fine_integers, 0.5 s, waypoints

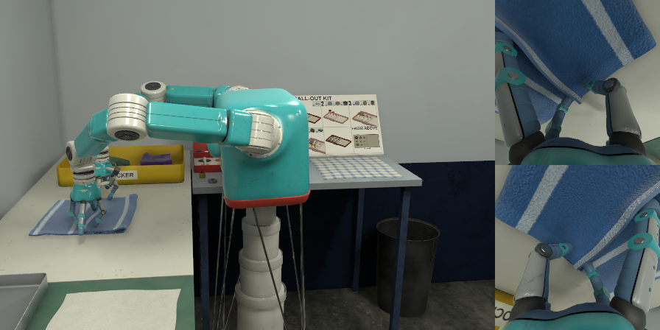R 525 -118 22, -1 1 -100, 100 1 -1, 25, tips 0 -20 123, 94 0 111, 0 19 123, -91 0 113. L 519 135 27, -1 1 -100, -100 -1 1, 25, tips 0 19 123, 96 0 108, 0 -19 123, -95 0 109. Base. Camera 175 1534 573, -8 -96 -26, -100 8 0
52489,-11833,2213,-21973,-22288,-23,2541,0,-1983,12346,9368,0,11064,0,1898,12305,-9124,0,11284,51901,13471,2689,-22306,22100,161,2468,0,1919,12292,9633,0,10830,0,-1889,12321,-9512,0,10934,0,0,0

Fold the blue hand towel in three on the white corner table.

52690,-11832,3062,-22022,-22239,-18,2514,0,-1961,12347,9626,0,10829,0,1885,12328,-9671,0,10831,52134,13444,3571,-22377,22074,118,2547,0,1943,12293,9601,0,10780,0,-1940,12303,-9557,0,10910,-9,0,-7
